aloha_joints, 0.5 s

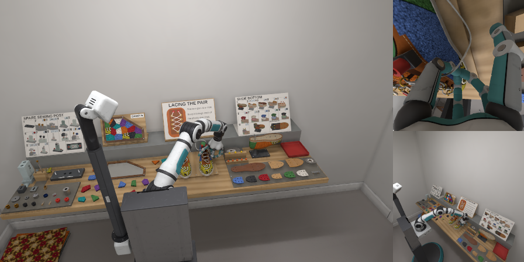R joints 36 53 66 12 69 123, 609 -337 77, 0 24 -97, -96 -26 -6, 0, tips 0 -5 135, 89 -29 145, 6 4 137, -5 4 137, -92 -29 143. Torso joints 692. Base. Camera -838 -131 1203, 85 -6 -53, -10 -99 -5
[0.628, 0.930, 1.160, 0.209, 1.205, 2.153, 0.00, 0.000, -0.005, 0.135, 0.089, -0.029, 0.145, 0.006, 0.004, 0.137, -0.005, 0.004, 0.137, -0.092, -0.029, 0.143, 0.692, 0.000, 0.000, 0.000]

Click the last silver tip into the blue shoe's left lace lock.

[0.629, 0.896, 1.152, 0.175, 1.246, 1.897, 0.00, 0.000, 0.006, 0.125, 0.089, -0.028, 0.145, -0.004, -0.005, 0.127, 0.004, -0.006, 0.127, -0.089, -0.029, 0.145, 0.693, 0.000, 0.000, 0.000]
